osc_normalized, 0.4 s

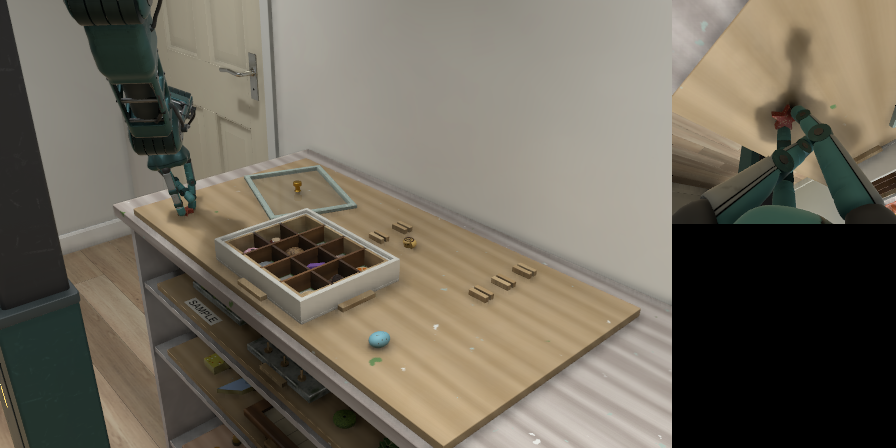R 326 415 43, 8 -20 -98, 36 -91 22, 32, tips 0 34 136, 17 10 162, -17 10 162. Base. Camera -257 -938 694, 54 71 -45, 79 -61 -1

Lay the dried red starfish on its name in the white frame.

[0.000, 0.001, 0.018, 0.000, 0.000, 0.000, 0.61, 0.000, 0.000, 0.000, 0.000, 0.000, 0.000, 0.000, 0.000, 0.000, 0.000, 0.000, 0.000]
